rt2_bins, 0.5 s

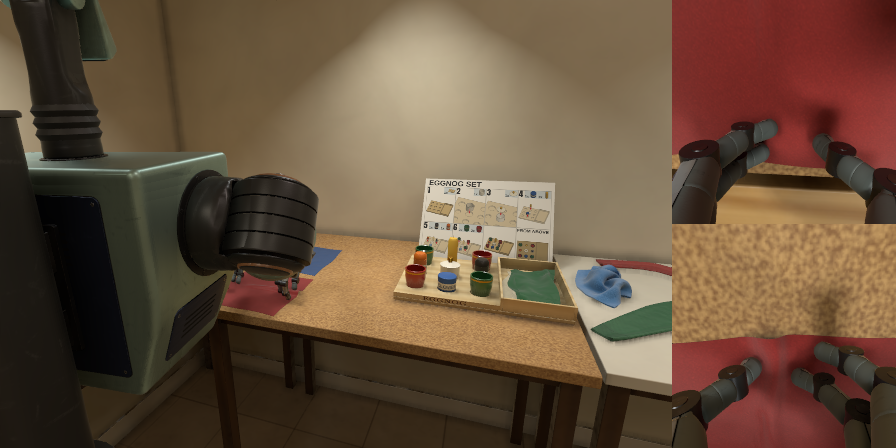R 645 -28 17, 0 2 -100, -99 13 0, 33, tips 0 -27 145, 12 33 146, -12 13 147. L 670 170 17, 2 -1 -100, -99 12 -2, 32, tips 0 33 145, 12 -13 147, -12 -20 147. Base. Camera -329 -415 510, 93 23 -28, 24 -97 -2

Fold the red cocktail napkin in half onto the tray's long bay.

0 128 128 128 128 128 128 197 128 127 129 128 128 128 128 122 128 128 128 128 128 128 128 194 128 127 128 128 131 128 128 128 128 128 128 128
